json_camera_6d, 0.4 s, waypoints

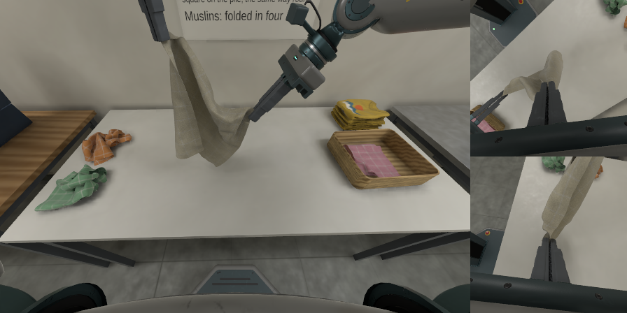R 51 -110 427, -60 53 60, -2 -76 65, 2. L -151 -249 324, 4 69 72, -87 -33 37, 2. Base. Head 0 49. Camera 575, 0 -66 -75
{"right": {"position": [0.051, -0.110, 0.427], "rotation": [-0.800, -0.377, -0.466, -0.023, -0.757, 0.653], "gripper": 0.002}, "left": {"position": [-0.151, -0.249, 0.324], "rotation": [-0.496, 0.644, -0.582, -0.867, -0.334, 0.370], "gripper": 0.002}, "base": [0.000, 0.000, 0.000], "head": [-0.001, 0.850]}

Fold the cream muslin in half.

{"right": {"position": [0.108, -0.123, 0.383], "rotation": [-0.940, -0.221, -0.261, -0.021, -0.723, 0.691], "gripper": 0.000}, "left": {"position": [-0.154, -0.203, 0.327], "rotation": [-0.661, 0.553, -0.507, -0.748, -0.432, 0.505], "gripper": 0.000}, "base": [0.000, 0.000, 0.000], "head": [-0.001, 0.848]}
